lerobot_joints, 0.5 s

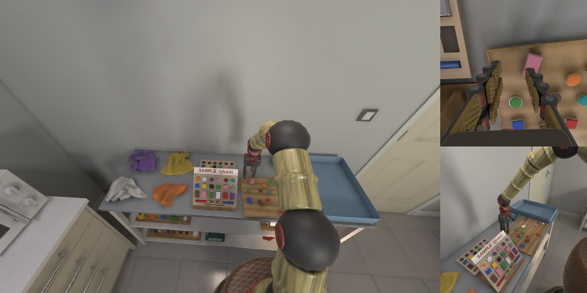R joints 14 27 35 78 1 40 2, 636 -145 879, 1 1 -100, -29 -96 -1, 34. Torso joints 246. Base. Camera 60 172 1742, 70 -16 -69, -22 -98 0
{"j1.pos": 13.9, "j2.pos": 26.8, "j3.pos": 34.5, "j4.pos": 78.4, "j5.pos": 1.0, "j6.pos": 39.7, "j7.pos": 2.2, "grip.pos": 26, "t1.pos": 246.5, "forward.pos": 0.0, "left.pos": 0.0, "turn_left.pos": 0.0}

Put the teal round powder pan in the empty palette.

{"j1.pos": 24.4, "j2.pos": 20.8, "j3.pos": 38.1, "j4.pos": 86.2, "j5.pos": -0.1, "j6.pos": 34.9, "j7.pos": -7.8, "grip.pos": 26, "t1.pos": 246.5, "forward.pos": 0.0, "left.pos": 0.0, "turn_left.pos": 0.0}
